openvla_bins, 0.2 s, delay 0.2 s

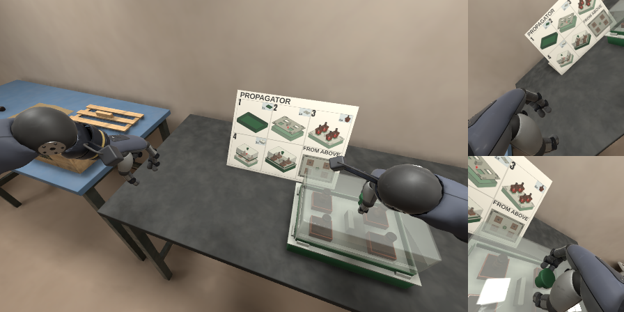R 330 112 500, 9 68 73, 62 -61 49, 42, tips 15 18 124, 24 75 126, 6 74 126, -10 41 58, -22 41 53. L -227 43 503, 0 72 69, -44 62 -65, 40, tips 15 -20 124, 24 -74 125, 6 -74 125, -10 -41 66, -21 -39 60. Base. Head 11 43. Camera 601, 0 -73 -69

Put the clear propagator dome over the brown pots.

128 127 127 128 128 128 143 128 128 128 128 128 128 128 128 128 128 128 128 128 128 130 128 128 128 128 128 128 106 128 128 128 128 128 128 128 128 128 128 128 128 128 128 128 128 128 128 128 128
